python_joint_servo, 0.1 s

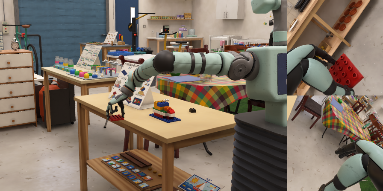R joints 28 147 3 126 136 -72 85, 372 -311 434, 0 0 -100, 91 -42 0, 81, tips 13 -10 103, 18 89 104, 3 90 105. L joints 23 96 -37 93 82 -86 129, 396 637 125, 0 0 -100, -9 -100 0, 40, tips 14 -3 105, 13 -73 106, 5 -38 53. Torso joints 249. Base. Camera -1075 1204 563, 88 -43 -21, -44 -90 0
right.servo_j([0.486, 2.563, 0.044, 2.194, 2.381, -1.249, 1.490])
right.gripper.move(0.081)
right.move_thumb(0.013, -0.010, 0.103)
right.move_index(0.018, 0.089, 0.104)
right.move_middle(0.003, 0.090, 0.105)
left.servo_j([0.396, 1.679, -0.649, 1.618, 1.424, -1.505, 2.252])
left.gripper.move(0.040)
left.move_thumb(0.014, -0.003, 0.105)
left.move_index(0.013, -0.073, 0.106)
left.move_middle(0.005, -0.038, 0.053)
torso.move(0.249)
base.move(0.000, 0.000, 0.000)

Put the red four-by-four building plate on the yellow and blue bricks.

right.servo_j([0.488, 2.563, 0.044, 2.194, 2.383, -1.250, 1.490])
left.servo_j([0.395, 1.681, -0.648, 1.618, 1.425, -1.504, 2.251])
left.gripper.move(0.025)
left.move_thumb(0.014, -0.022, 0.105)
left.move_index(0.014, -0.056, 0.105)
base.move(0.012, -0.064, 0.034)
